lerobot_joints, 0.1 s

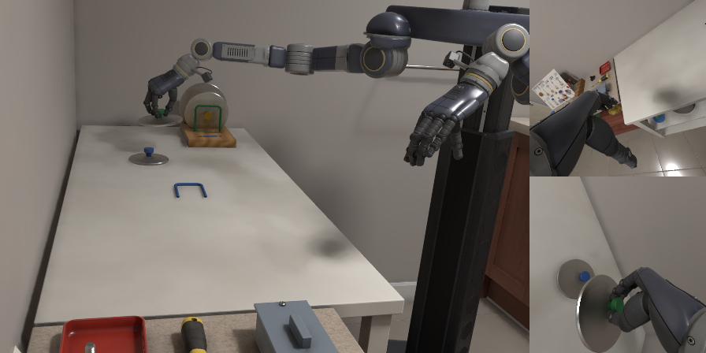R joints 85 83 -81 41 89 -50 -47, 416 -775 136, -5 -35 -94, 99 -14 0, 19, tips 15 22 124, 24 54 126, 5 58 126, -10 43 56, -22 42 51. L joints 56 79 -62 117 68 -91 35, 455 187 236, 0 0 -100, -95 30 0, 96, tips 15 12 123, 21 -106 124, 4 -106 125, -13 -107 122, -28 -104 102. Torso joints 584. Base. Camera 1423 696 487, -68 -67 -29, -71 70 7
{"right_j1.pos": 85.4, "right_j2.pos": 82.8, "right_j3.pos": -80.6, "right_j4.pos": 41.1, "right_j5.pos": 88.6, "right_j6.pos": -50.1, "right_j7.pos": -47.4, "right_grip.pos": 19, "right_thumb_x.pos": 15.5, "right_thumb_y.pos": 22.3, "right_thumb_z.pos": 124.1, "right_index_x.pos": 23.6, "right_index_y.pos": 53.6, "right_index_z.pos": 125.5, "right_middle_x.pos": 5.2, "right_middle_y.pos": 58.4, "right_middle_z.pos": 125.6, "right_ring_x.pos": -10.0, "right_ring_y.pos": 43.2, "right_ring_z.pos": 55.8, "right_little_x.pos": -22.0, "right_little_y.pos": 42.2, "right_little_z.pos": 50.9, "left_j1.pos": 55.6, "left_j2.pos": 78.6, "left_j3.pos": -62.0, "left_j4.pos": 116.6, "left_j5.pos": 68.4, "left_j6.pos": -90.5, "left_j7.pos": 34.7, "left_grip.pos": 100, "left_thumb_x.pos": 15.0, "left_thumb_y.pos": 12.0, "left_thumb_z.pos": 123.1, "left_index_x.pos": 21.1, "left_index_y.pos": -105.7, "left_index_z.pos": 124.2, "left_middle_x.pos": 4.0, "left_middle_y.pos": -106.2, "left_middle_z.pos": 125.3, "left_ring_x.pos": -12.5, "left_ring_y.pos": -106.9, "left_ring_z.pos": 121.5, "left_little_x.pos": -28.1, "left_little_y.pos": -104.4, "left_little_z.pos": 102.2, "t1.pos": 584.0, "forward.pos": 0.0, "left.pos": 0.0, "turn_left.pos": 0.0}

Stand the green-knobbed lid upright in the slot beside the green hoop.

{"right_j1.pos": 86.1, "right_j2.pos": 83.1, "right_j3.pos": -80.9, "right_j4.pos": 42.7, "right_j5.pos": 88.2, "right_j6.pos": -50.2, "right_j7.pos": -46.2, "right_grip.pos": 4, "right_thumb_x.pos": 15.7, "right_thumb_y.pos": 41.5, "right_thumb_z.pos": 119.2, "right_index_x.pos": 21.8, "right_index_y.pos": 47.3, "right_index_z.pos": 123.1, "right_middle_x.pos": 5.1, "right_middle_y.pos": 44.5, "right_middle_z.pos": 118.6, "right_ring_x.pos": -10.1, "right_ring_y.pos": 43.4, "right_ring_z.pos": 55.6, "right_little_x.pos": -21.4, "right_little_y.pos": 41.7, "right_little_z.pos": 51.0, "left_j1.pos": 56.4, "left_j2.pos": 78.3, "left_j3.pos": -61.9, "left_j4.pos": 116.7, "left_j5.pos": 68.6, "left_j6.pos": -90.4, "left_j7.pos": 34.0, "left_grip.pos": 100, "left_thumb_x.pos": 15.0, "left_thumb_y.pos": 12.0, "left_thumb_z.pos": 123.1, "left_index_x.pos": 21.1, "left_index_y.pos": -105.6, "left_index_z.pos": 124.2, "left_middle_x.pos": 4.0, "left_middle_y.pos": -106.2, "left_middle_z.pos": 125.3, "left_ring_x.pos": -12.6, "left_ring_y.pos": -106.9, "left_ring_z.pos": 121.5, "left_little_x.pos": -28.2, "left_little_y.pos": -104.4, "left_little_z.pos": 102.2, "t1.pos": 584.1, "forward.pos": 0.1, "left.pos": -2.7, "turn_left.pos": 0.0}
